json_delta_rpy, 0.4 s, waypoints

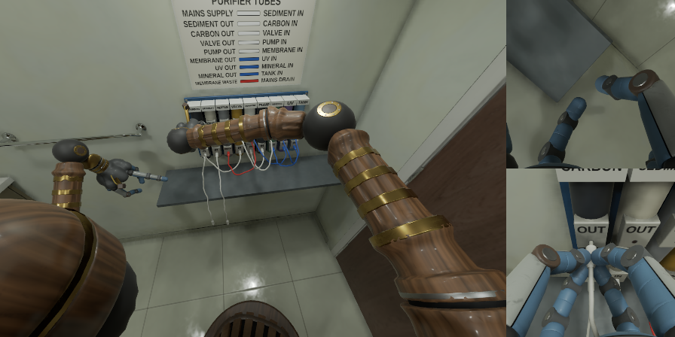R 706 454 1154, 81 36 -46, -1 -78 -63, 8, tips 0 -13 178, 14 0 178, 0 14 179, -14 0 179. L 470 671 978, 33 -13 -94, -91 -32 -27, 24, tips 0 22 179, 146 0 158, 0 -22 179, -146 0 157. Base. Head 15 44. Camera 114 27 1586, 69 18 -70, 26 -97 0

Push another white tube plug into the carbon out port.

{"right": {"position": {"x": 20.2, "y": 7.5, "z": 0.9}, "rotation": {"roll": 0.0, "pitch": -0.1, "yaw": 0.0}, "grip": 0.00, "thumb": {"thumb_x": 0.0, "thumb_y": 18.6, "thumb_z": -12.5}, "index": {"index_x": -26.7, "index_y": -0.2, "index_z": -18.7}, "middle": {"middle_x": 0.1, "middle_y": -29.0, "middle_z": -19.9}, "ring": {"ring_x": 28.9, "ring_y": -0.1, "ring_z": -19.9}}, "left": {"position": {"x": -0.6, "y": -0.2, "z": 0.4}, "thumb": {"thumb_x": 0.0, "thumb_y": 0.3, "thumb_z": 0.0}, "index": {"index_x": -0.3, "index_y": 0.0, "index_z": 0.1}, "middle": {"middle_x": 0.0, "middle_y": -0.7, "middle_z": -0.3}, "ring": {"ring_x": 0.8, "ring_y": 0.0, "ring_z": 0.3}}, "base": {"forward": -0.2, "left": -0.1, "turn_left": 0.0}, "head": {"pan": -0.1, "tilt": 0.0}}
